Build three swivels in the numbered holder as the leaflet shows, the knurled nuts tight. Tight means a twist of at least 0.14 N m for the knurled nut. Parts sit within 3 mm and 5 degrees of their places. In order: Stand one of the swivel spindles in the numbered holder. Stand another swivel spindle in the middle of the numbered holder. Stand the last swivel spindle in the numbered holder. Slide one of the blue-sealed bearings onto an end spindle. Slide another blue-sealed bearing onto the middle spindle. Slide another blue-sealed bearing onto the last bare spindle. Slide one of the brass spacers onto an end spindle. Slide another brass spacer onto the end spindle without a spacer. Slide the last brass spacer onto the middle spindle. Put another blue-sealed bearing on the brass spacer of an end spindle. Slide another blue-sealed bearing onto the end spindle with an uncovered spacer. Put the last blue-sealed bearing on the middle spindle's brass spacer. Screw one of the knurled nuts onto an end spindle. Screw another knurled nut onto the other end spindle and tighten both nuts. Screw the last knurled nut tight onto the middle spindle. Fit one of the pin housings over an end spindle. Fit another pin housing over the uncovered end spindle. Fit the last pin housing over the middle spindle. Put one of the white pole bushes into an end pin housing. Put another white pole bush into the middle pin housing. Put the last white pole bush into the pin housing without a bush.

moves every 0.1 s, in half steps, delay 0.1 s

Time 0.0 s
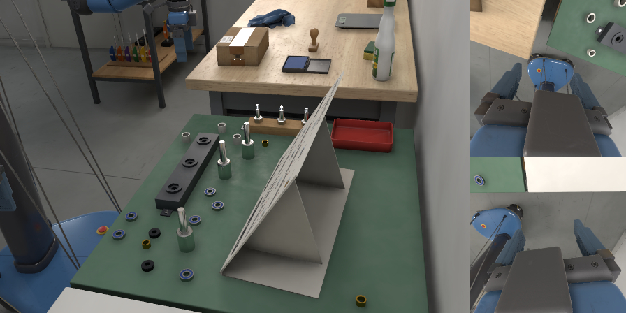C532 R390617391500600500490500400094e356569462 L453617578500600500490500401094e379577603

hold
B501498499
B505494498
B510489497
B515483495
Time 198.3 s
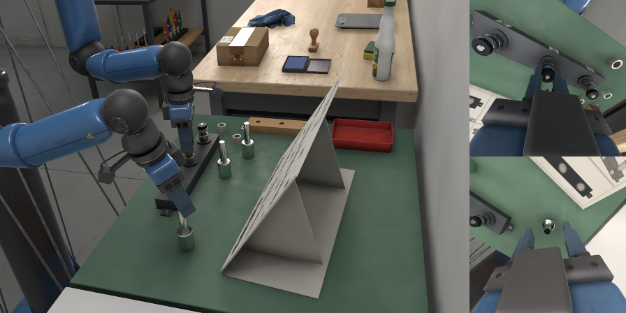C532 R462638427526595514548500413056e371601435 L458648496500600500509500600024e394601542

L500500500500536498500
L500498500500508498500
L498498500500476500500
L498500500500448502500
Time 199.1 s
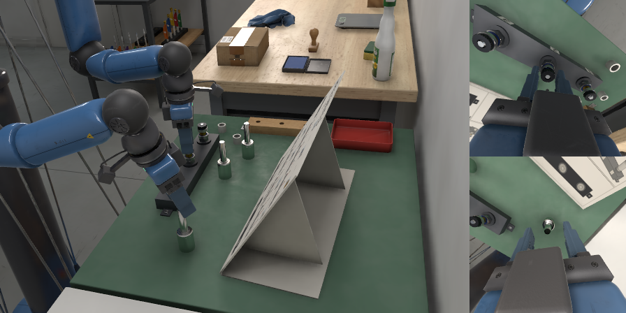C532 R462638427526595514548500413056e371601435 L458648495500600500483500599034e393601542

L500500500500392500500
L500500500500392500500
L500500500500392500500
L500498500500392500500
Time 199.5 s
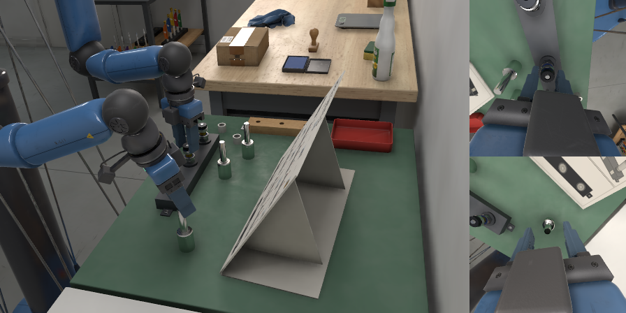C532 R462638427526595514548500413056e371601435 L458648496500600500416500554034e393601542

L500498500500392502500
L500500500498392500500
L500500500500392500500
L498500500500392502500
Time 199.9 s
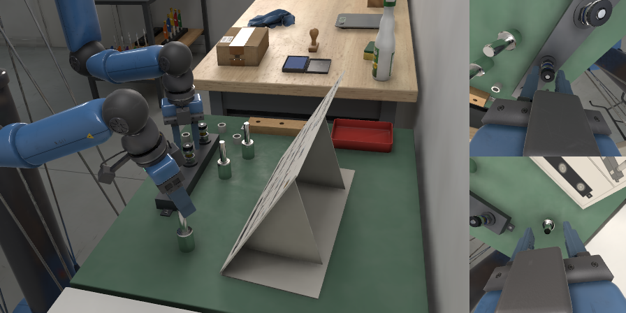C532 R462638427526595514548500413056e371601435 L458648496500600500403500475034e393601542

L500500500500390500500
L500500500500390500500
L500498500500392500500
L500498500500392500500
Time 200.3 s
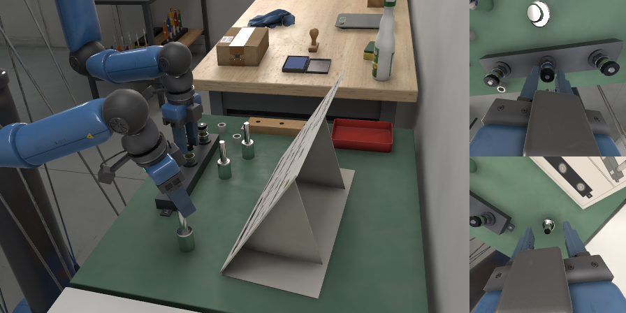C532 R462638427526595514548500413056e371601435 L458648496500600500453500412034e393601542

L500500500500392500500
L500500500498392500500
L500500500498392500500
L498500500500392500500
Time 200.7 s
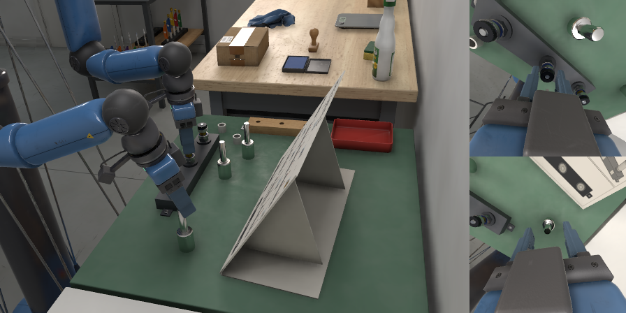C532 R462638427526595514548500413056e371601435 L458648496500600500533500406034e393601542

L498500500500390502500
L500498500500392502500
L500498500500392500500
L500500500500392500500
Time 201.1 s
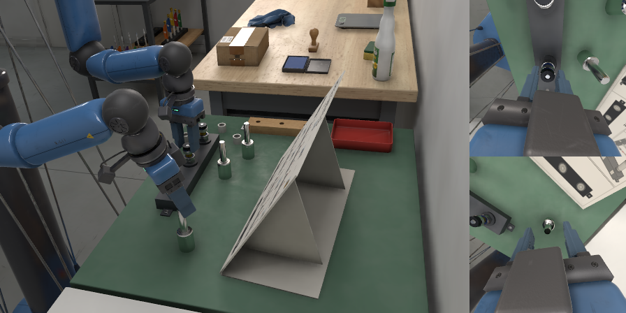C532 R462638427526595514548500413056e371601435 L458648496500600500592500461034e394601542

L500500500500392500500
L500500500500396500466
L500500500500412500500
L500500500500434500500
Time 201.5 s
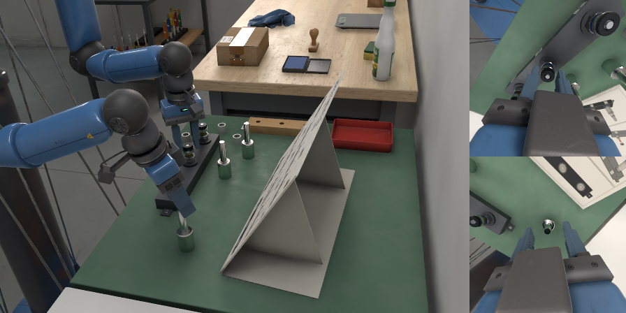C532 R462638427526595514548500413056e371601435 L458648496500600500595500531034e394601542

L500498500500464500500
L500498500500488500500
hold
hold
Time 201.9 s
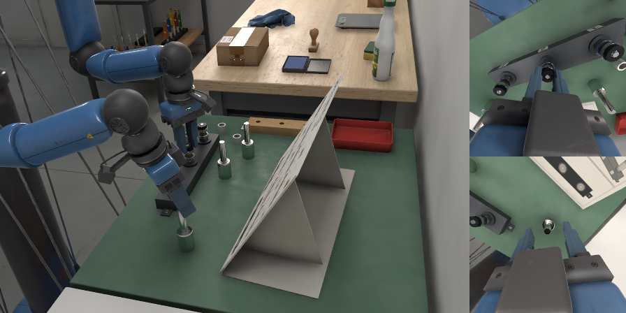C532 R462638427526595514548500413056e371601435 L458648496500600500575500566024e393601542

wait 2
L500498500500526500500
L500498500500554500500
L500500500500580500500
L500498500500598498500
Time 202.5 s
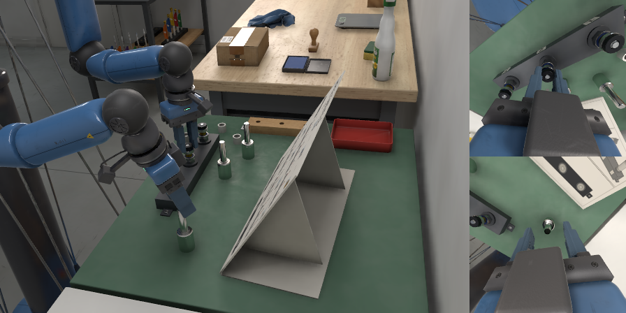C532 R462638427526595514548500413056e371601435 L458648496500600500587500550024e394601542

L500498500500606498500
L500498500500608500500
L500498500500608500500
L500498500500608500500
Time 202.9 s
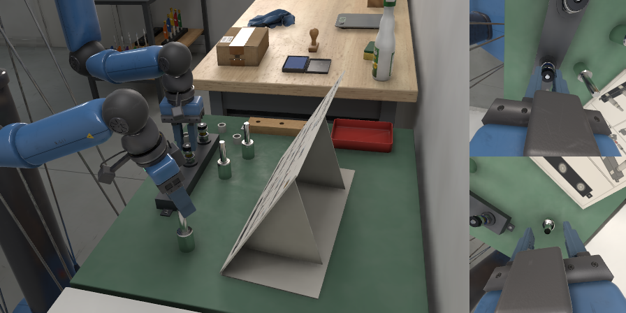C532 R462638427526595514548500413056e371601435 L458648496500600500597500474024e393601542

L500498500500610500500
L500498500500610500500
L500498500500608498500
L500498500500608498500
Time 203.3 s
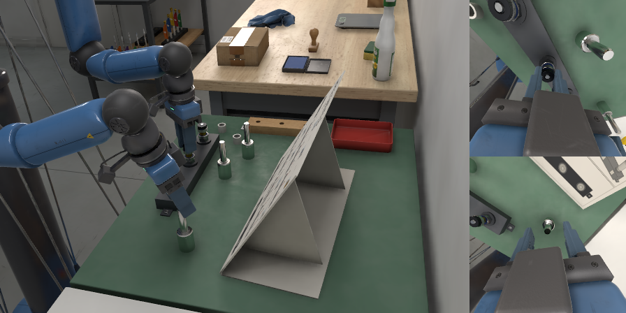C532 R462638427526595514548500413056e371601435 L458648496500600500555500417024e394601542

L500498500500608500500
L500498500500608500500
L500498500500608500500
L500498500500608500500
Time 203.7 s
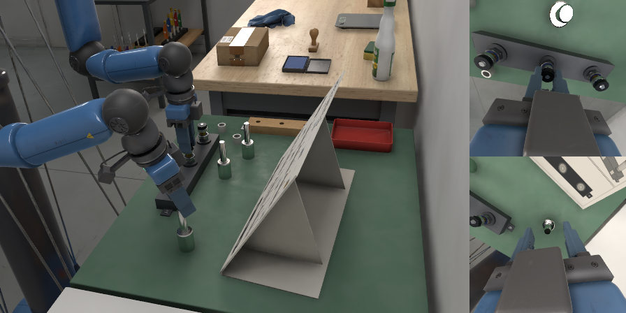C532 R462638427526595514548500413056e371601435 L458648496500600500466500406024e393601542

L500498500500608500500
L500498500500610500500
L500498500500608500500
L500498500500608500500
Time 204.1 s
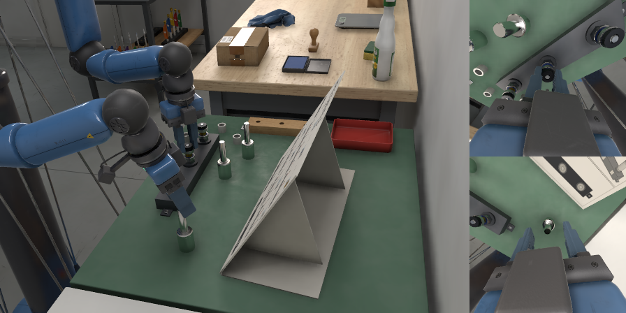C532 R462638427526595514548500413056e371601435 L458648496500600500408500461024e393601542

L500498500500608500500
L500498500500610500500
L500498500498610498500
L498498500498608498500
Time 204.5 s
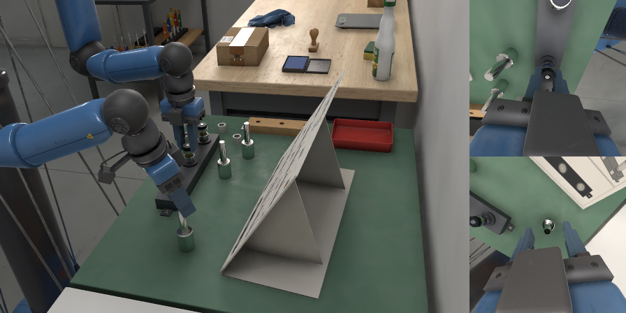C532 R462638427526595514548500413056e371601435 L458648496500600500409500542024e394601542

L498498500500608500500
L500498500500608500500
L500498500500610500500
L498498500500606500510
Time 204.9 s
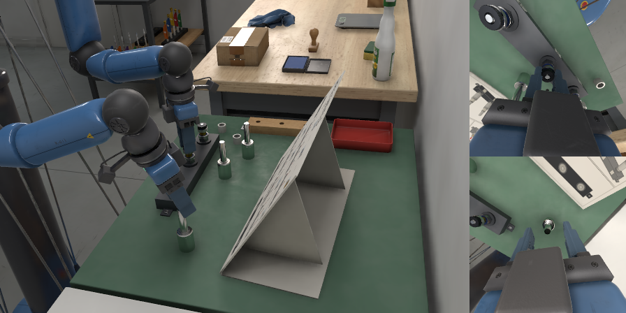C532 R462638427526595514548500413056e371601435 L458648496500600499469500595024e393601542

L498498500500588498500
L500498500500566498500
L500498500500536500500
L500500500500506500500
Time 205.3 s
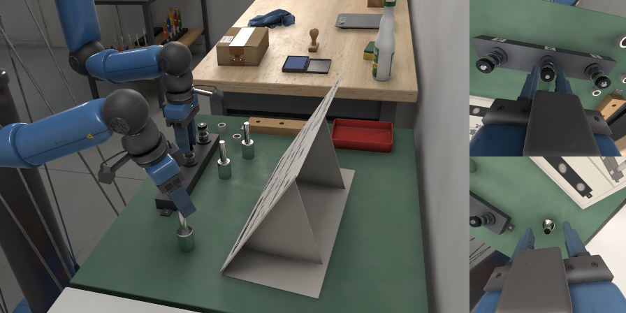C532 R462638427526595514548500413056e371601435 L458648496500600500535500594034e393601542

L500500500500476500500
L500500500500448502500
L500500500500420502500
L498500500500402500500
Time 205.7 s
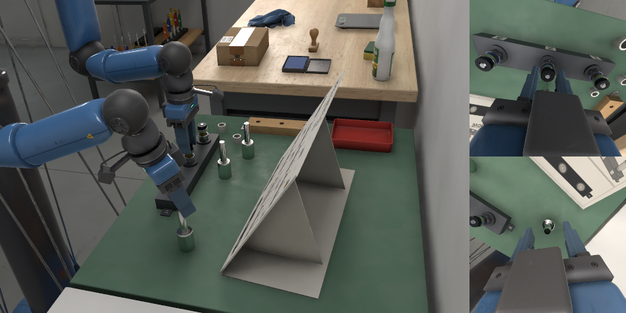C532 R462638427526595514548500413056e371601435 L458648496500600500520500598034e393601542

L498498500500394500500
L500498500500392500500
L500500500500392500500
L500500500500392500500
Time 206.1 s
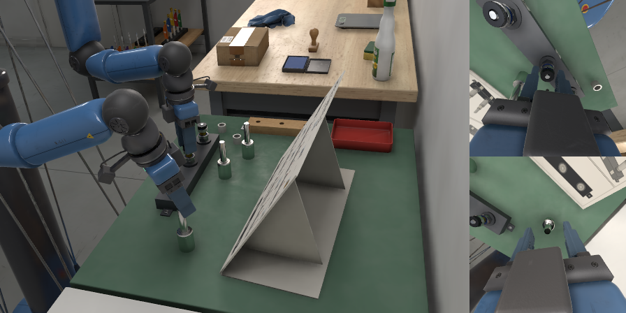C532 R462638427526595514548500413056e371601435 L458648496500600500445500584034e393601542

L500500500500390502500
L500500500500392502500
L500500500500392500500
L500498500500392500500
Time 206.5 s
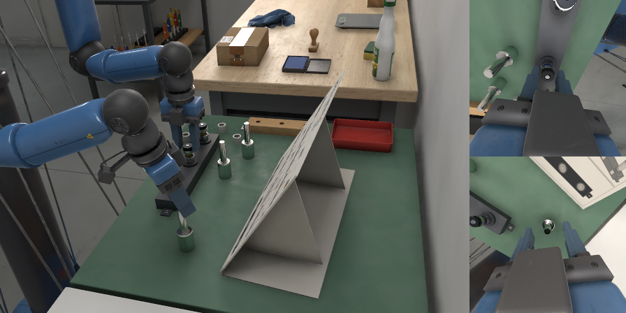C532 R462638427526595514548500413056e371601435 L458648496500600500401500516034e393601542

L500498500500390500500
L500500500500390500500
L500500500500392502500
L500500502500392502500
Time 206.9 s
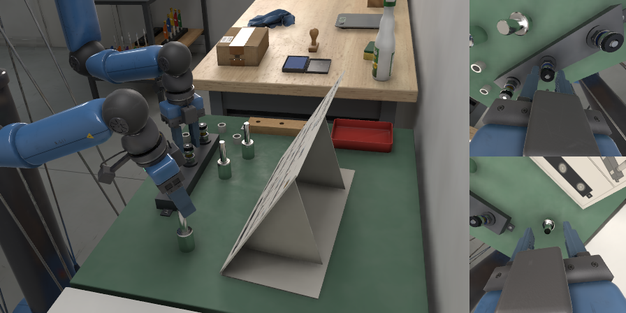C532 R462638427526595514548500413056e371601435 L458648496500600500422500438034e393601542

L500500500500392500500
L500500500500392500500
L500498500500392500500
L500498500500390500500
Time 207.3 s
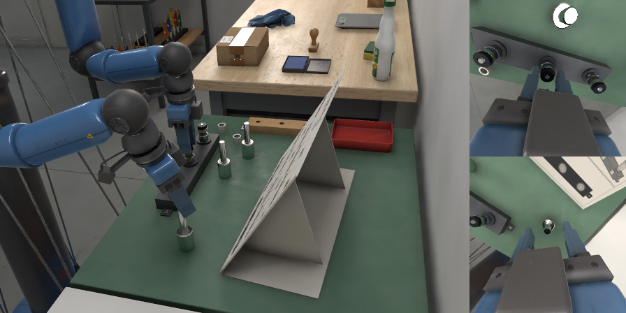C532 R462638427526595514548500413056e371601435 L458648496500600500492500400034e394601542

L500500500500392500500
L500500500498392500500
L500500500498392500500
L498498500500392500500
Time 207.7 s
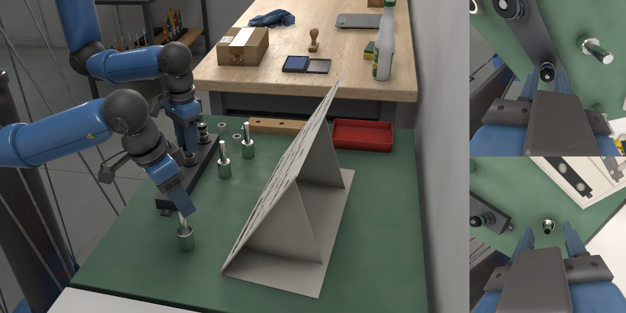C532 R462638427526595514548500413056e371601435 L458648496500600500560500420034e393601542

L498498500500392500500
L500500500500392500500
L500500500500392502500
L500500500500394502466
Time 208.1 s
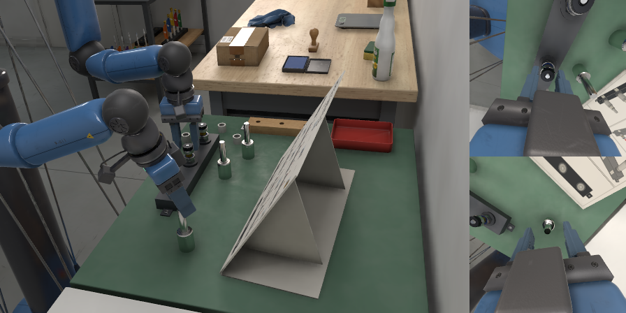C532 R462638427526595514548500413056e371601435 L458647496500600500600500491034e393601542

L500500500500412500500
L500500500500434500500
L500500500500464500500
hold
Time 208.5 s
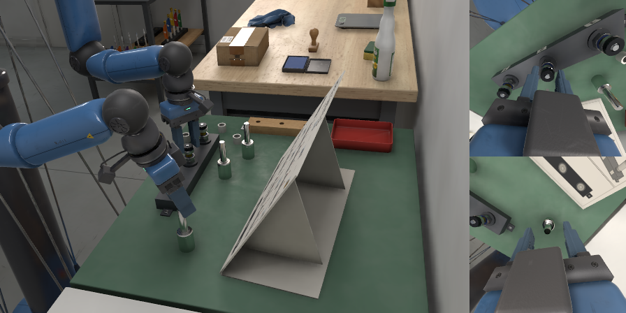C532 R462638427526595514548500413056e371601435 L458648496500600500578500563034e393601542

L500498500
hold
hold
hold
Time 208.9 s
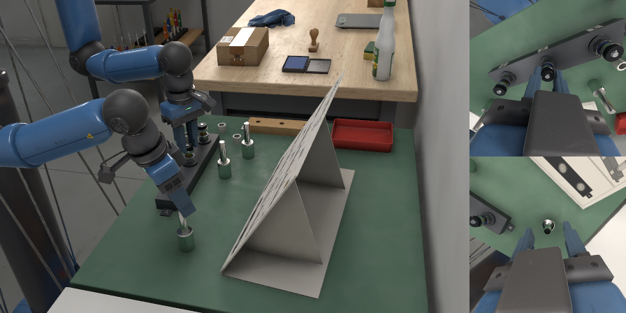C532 R462638427526595514548500413056e371601435 L458648496500600500575500566024e394601542

hold
L500500500500524500500
L500500500500550500500
L500500500500574498500
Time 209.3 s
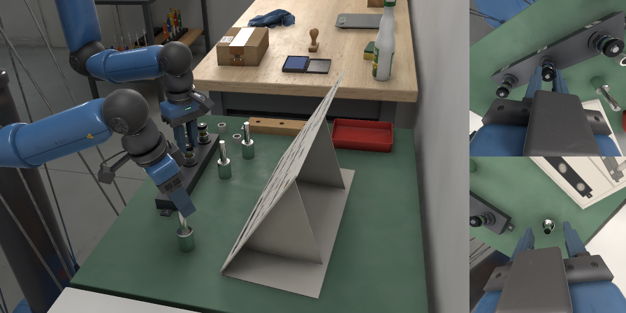C532 R462638427526595514548500413056e371601435 L458648496500600500579500561023e394601542

L500500500500592498500
L500500500500598500500
L500500500500600500500
L500500500500600500500
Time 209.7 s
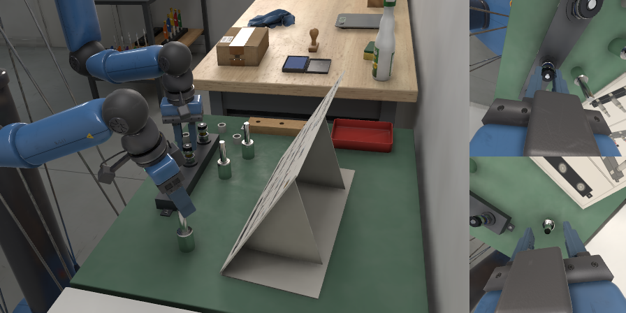C532 R462638427526595514548500413056e371601435 L458648496500600500600500500023e393601542

L500500500500600500500
L500500500500602500500
L500500500500602500500
L500500500500600500500
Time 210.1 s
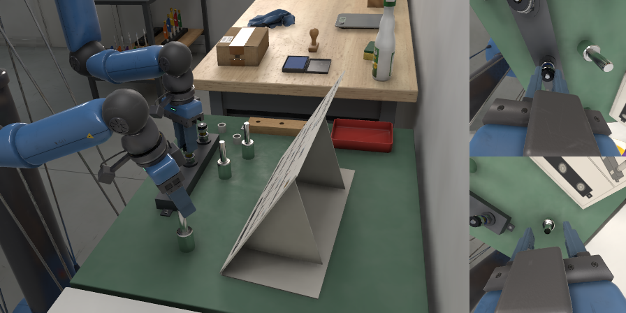C532 R462638427526595514548500413056e371601435 L458648496500600500572500431023e394601542

L500500500500600498500
L500500500500602498500
L500500500500602500500
L500498500500600500500
